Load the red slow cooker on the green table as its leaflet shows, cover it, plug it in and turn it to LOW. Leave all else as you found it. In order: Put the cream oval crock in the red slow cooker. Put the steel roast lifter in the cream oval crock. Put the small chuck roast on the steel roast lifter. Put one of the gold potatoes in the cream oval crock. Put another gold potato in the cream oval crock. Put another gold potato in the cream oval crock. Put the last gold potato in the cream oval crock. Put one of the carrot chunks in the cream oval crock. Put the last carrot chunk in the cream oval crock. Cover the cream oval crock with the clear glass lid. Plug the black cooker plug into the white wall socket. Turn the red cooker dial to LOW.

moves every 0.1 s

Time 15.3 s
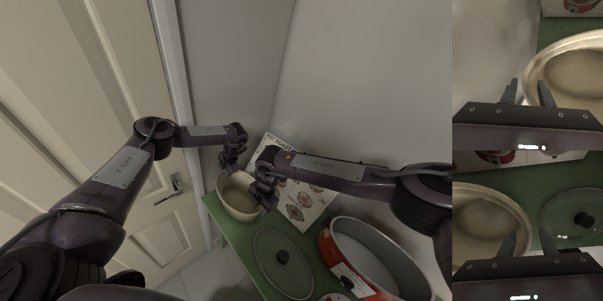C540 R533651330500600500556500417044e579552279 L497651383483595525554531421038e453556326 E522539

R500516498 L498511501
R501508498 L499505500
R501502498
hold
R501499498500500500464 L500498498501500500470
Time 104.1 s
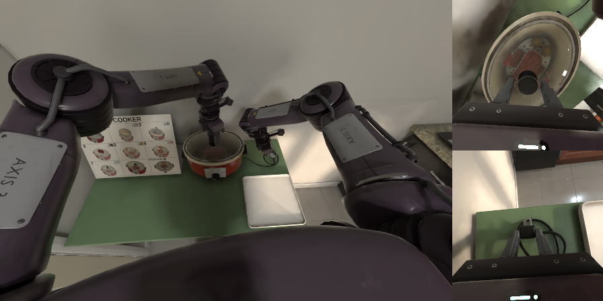C555 R562667363552585503506500400031e559558319 L486626353501600500556499417052e443534294 E488554

R501478497505494506500e535483497 L499477493501494494500
R501475496509489511500e562482489 L499477487502490490500
R500474497513486515500e572483477 L499484476503486486500
R497475498516484518500e575492465 L498491466504483483500e432508484
R494477500516484518500e571502457 L496496458504481480500e427517475
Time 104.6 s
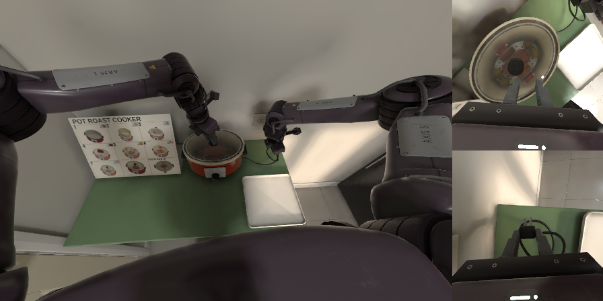C555 R561654363525591533526526407031e592549308 L485617342524597509574488434030e416533289 E488554

R494479502515484517500 L495498455505479478500e427526466
R492483504515483518500 L494504453505477476500e431535456
R490483506516482519500e543512448 L495509453505476475500e440537450
R490485508517482519500 L497518459504477475500
R490487510517483519500 L499527468504478476500
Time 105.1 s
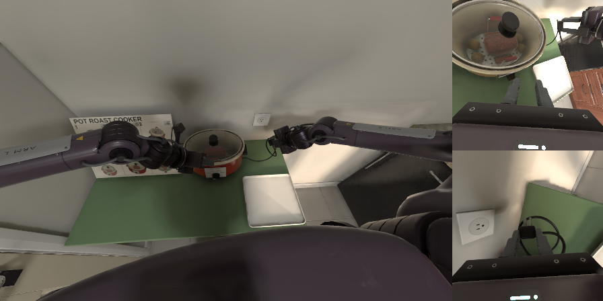C554 R557645367480578560537562431031e619552282 L483623320555576536583455467030e381551265 E488554

R489489510516483518500 L499536480505478477500
R490490510516483517500 L499542491505478477500
R490491510516483517500 L498545498505478478500e500545477
R490491510516483518500 L497547502505478478500e510547488
R490491511516483518500e490514518 L498544503505479479500e517549494
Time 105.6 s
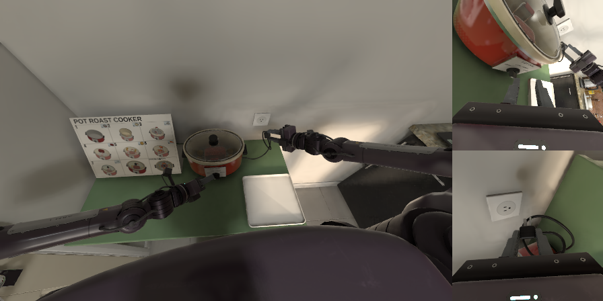C554 R552639374439545566528589465031e621556277 L482647317559547566565424496030e377576248 E488554

R490491512516483518500 L498541502506481481500e523550497
R491494513515484517500 L499530500505485486500e522540498
R493495516515484516500 L500518499503491491500
R494496515514486514500e467550523 L500510500502495495500
R496499510510490511500e469552512
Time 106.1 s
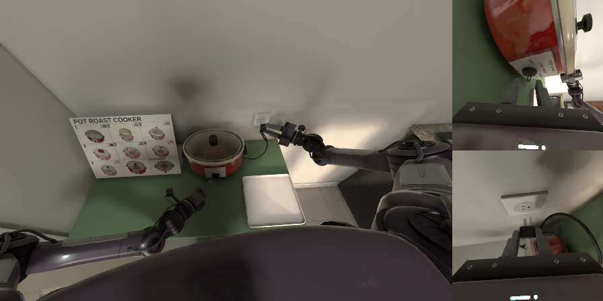C554 R548637382414507550505600496031e608574290 L482658317551532580549413504030e386594245 E488554

R499500505506494508500 L500500498501500499500
R500499501
R499498499501500501500
hold
hold
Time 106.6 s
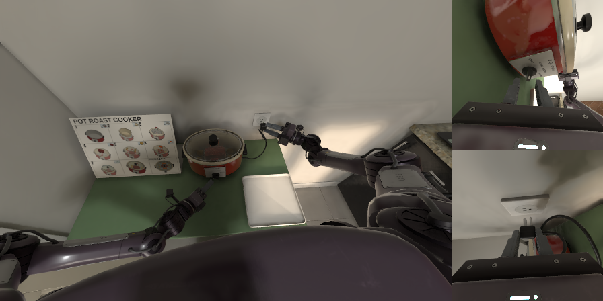C554 R548637383412500547500600500031e602584292 L482658317552531580548413503030e386594246 E488554

hold
hold
R499498499 L500499500
R499498499 L501499500
L500499500
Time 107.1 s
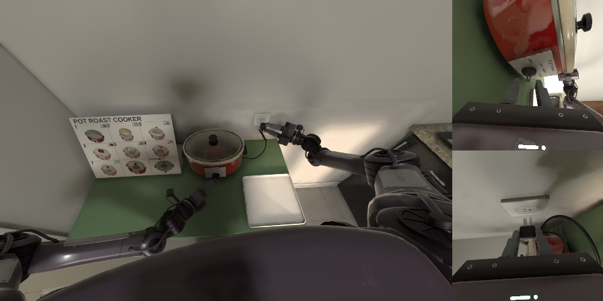C554 R548637383412500547500600500031e602584292 L482658318552531580548413503030e386594246 E488554

R499499499
hold
hold
R499498500501500500500
R499499502
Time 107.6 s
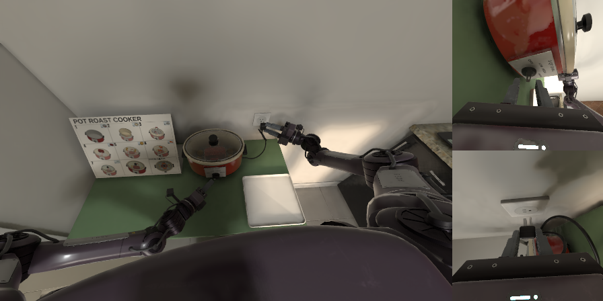C554 R548637384412500547500600500031e601585292 L482658318552531580548413503030e386594246 E488554

R500499504501501499500
R500499505
R499498504
R498498504
R499498504
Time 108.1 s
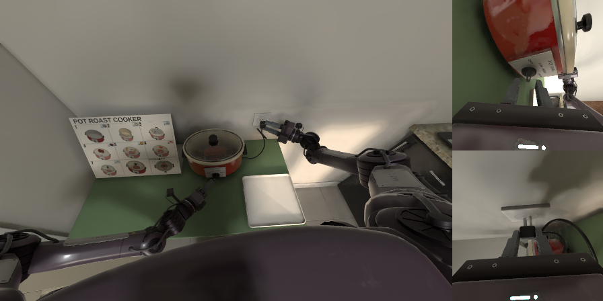C554 R548637387412501548501600501031e599586293 L482658318552531580548413503030e386594246 E488554

R499499504
R498499504
R499499504
R499499504
R499499504
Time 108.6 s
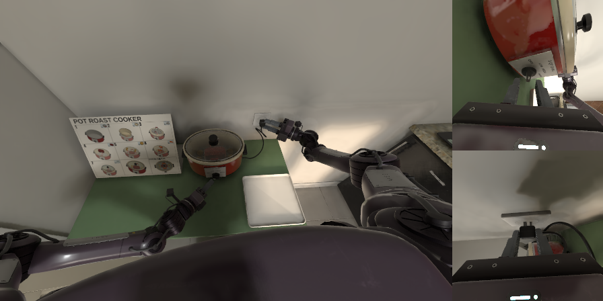C554 R548637390412500548501600501031e596589294 L482658318552531580548413503030e386594246 E488554

R499499504
R499499504
R499499504
R499499503
R498499503
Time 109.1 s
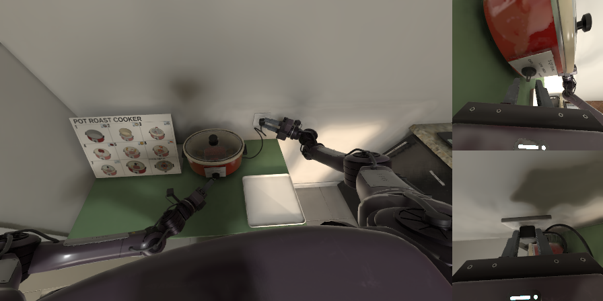C554 R548637392412500547501600501031e593591295 L482658318552531580548413503030e386594246 E488554

R498499504
R498499506500502500500
R498499507
R498499508
R498499510500503500500
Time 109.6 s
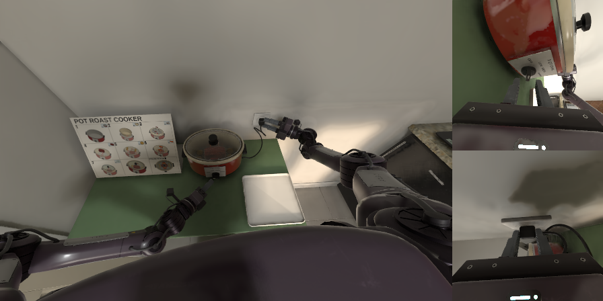C554 R548637393412500547501600501031e591592297 L482658319552531580548413503030e386594248 E488554

R498499511
R498499513
R498499514500504500500
R498499515
R498499516
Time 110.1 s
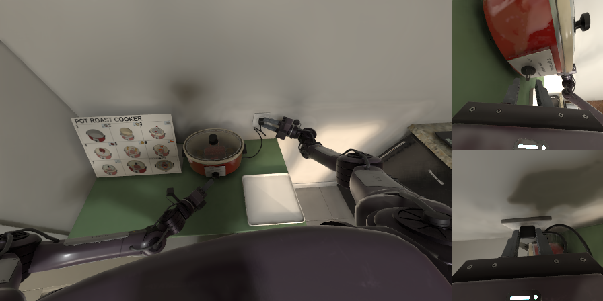C554 R548637395412500547501600501031e589593299 L482658320552531580548413503030e386594249 E488554

R499502503500500500500
hold
hold
hold
hold
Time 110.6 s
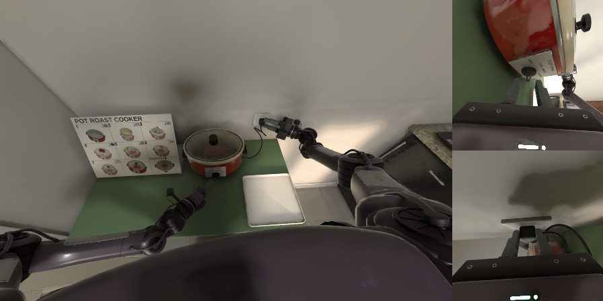C554 R548637394411500546501600501031e590593297 L482658319552531580548413503030e386594248 E488554

hold
R498502501
R499502499
R499502497
R499502495
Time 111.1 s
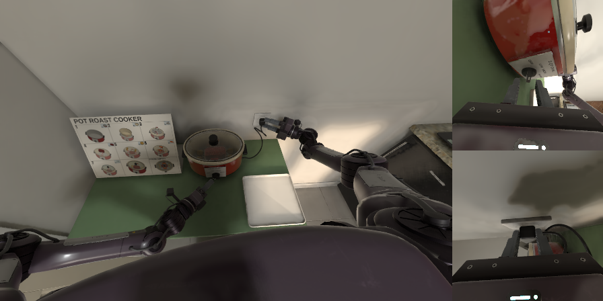C554 R548637392411500546500600501031e592592296 L482658318552531580548413503030e386594246 E488554

hold
hold
R499502496 L503500502500500501500
R499502497 L506501506
L509502511
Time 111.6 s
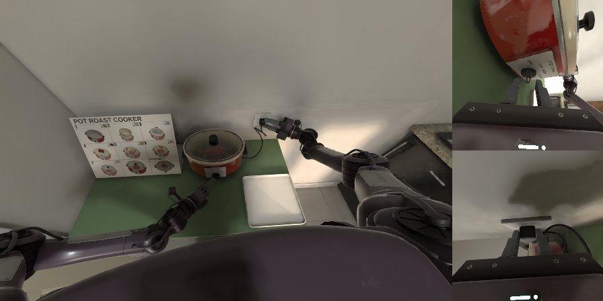C554 R548637392411500546500600501031e592591295 L484659320551532580549413503030e388595247 E488554

L510504513500500501500
L508504512
L505502508
L503501504
hold
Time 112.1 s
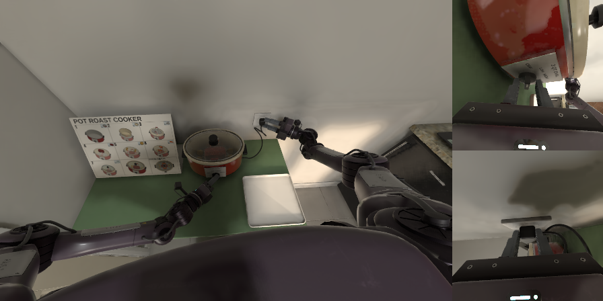C554 R548637392411500546500600501031e592591295 L488660325551532580550413503030e391598251 E488554

hold
R499502496500500499515 L499500499500500500478
hold
hold
hold
hold
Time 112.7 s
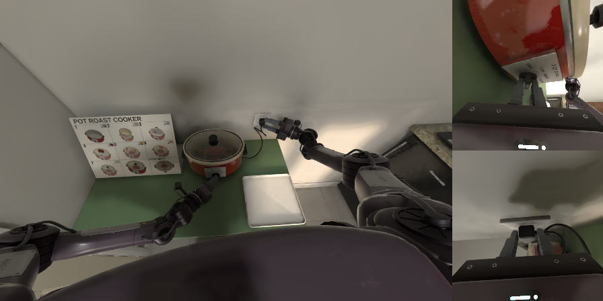C554 R548638392411501546501600500043e592591295 L488661325551532580550413503011e391598251 E488554

hold
R500498498500500500500
R503498496 L500499499500500504497
R508498494 L500499499500500509504
R512498492 L500499499500500514500e501495509
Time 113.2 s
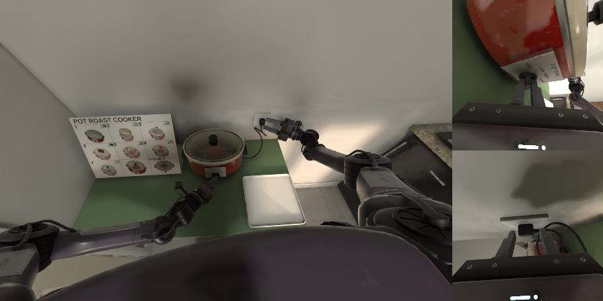C554 R550638390411501546501600500046e594591294 L488661325549536579556417504011e391597251 E488554

R514498489500500500524 L500499499499500516500
R517498486 L500499499499500517500
R518498482 L500499499499500517500
R516498474 L500499499500500517500
R512498467 L500499499500500517500e508499513
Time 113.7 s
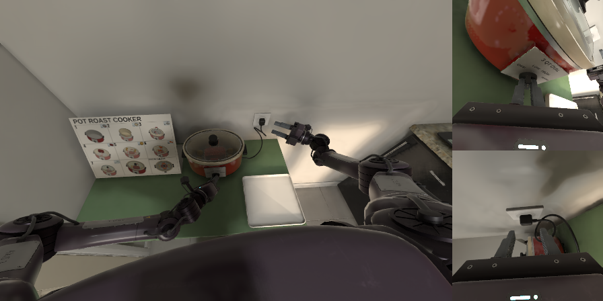C554 R560638382412501547501600500055e602589288 L487661325534552579580440505011e393596256 E488554

R508498472 L500499499499500517500
R504498482 L500499499499500516500
R500499491 L500499499500500514500
R499499496 L500499499500500510515
L500499499500500505500
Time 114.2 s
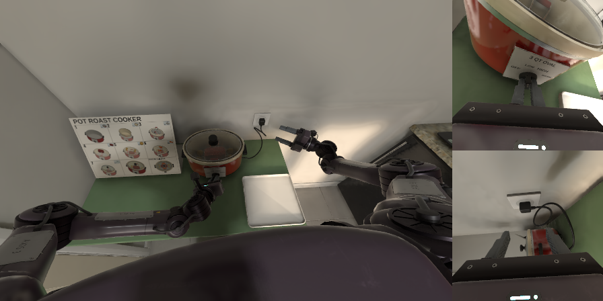C554 R562638374412501547501600500070e608584284 L487661325518560578594465506011e398596262 E488554

hold
hold
hold
hold
L499499498
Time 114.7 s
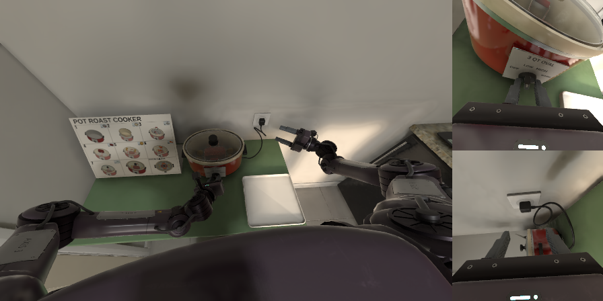C554 R562638374411501546501600500070e607585284 L487660325517561578594466506026e398596263 E488554

L498497495
L497493491500500500538e497495502
L496487483
L494482476
L494480473
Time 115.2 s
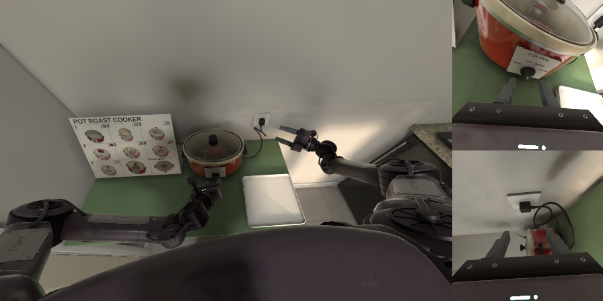C554 R562638374411501546501600500070e608585284 L485654317517561577594466506053e396593263 E488554

L494480474
L495485480
L497491488
L499496494
hold
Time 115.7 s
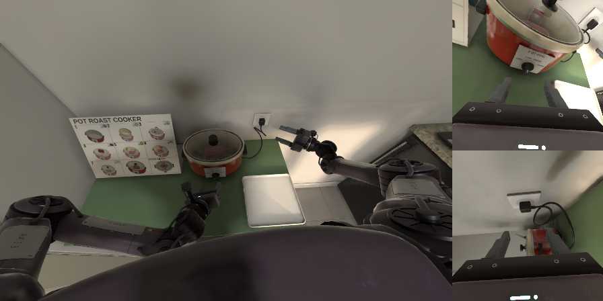C554 R562638374411501546501600500070e607585284 L484648310517561578594466506064e395591265 E488554

hold
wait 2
L500500497
R499498498
L500499497
hold
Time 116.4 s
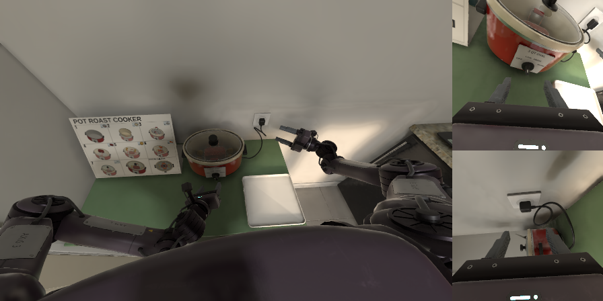C554 R562638374411501546501600500070e608584284 L484649310517561578594466506064e396591265 E488554

R499499498
hold
hold
hold
hold
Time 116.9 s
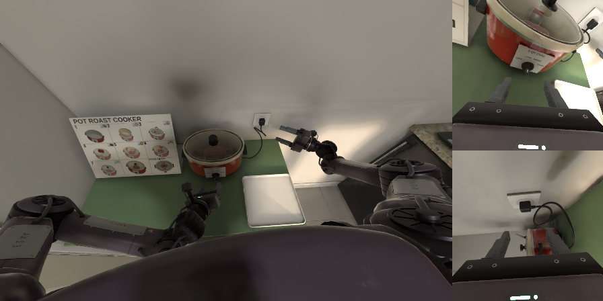C554 R562638374411501546501600500070e608584284 L484648310517561578594466506064e396591265 E488554

hold
hold
hold
hold
hold
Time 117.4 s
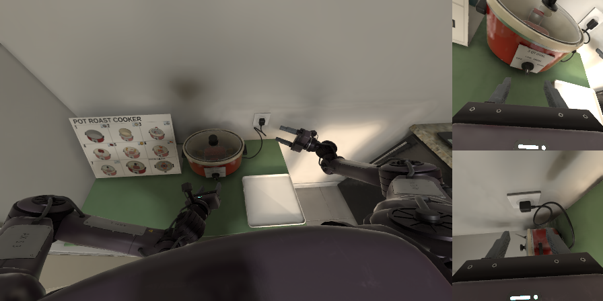C554 R562638374411501546501600500070e608584284 L484648310517561578594466506064e396591265 E488554

done
